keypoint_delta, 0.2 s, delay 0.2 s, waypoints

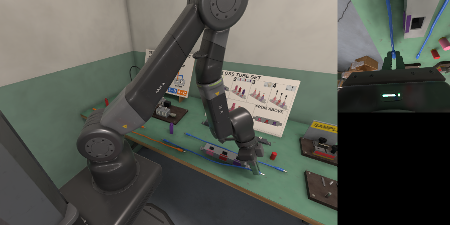R 324 510 371, 41 88 -25, 53 0 85, 10. Base. Camera 562, -1 54 84, 100 2 0

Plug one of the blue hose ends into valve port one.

R476450517503503511493502494 B501500500
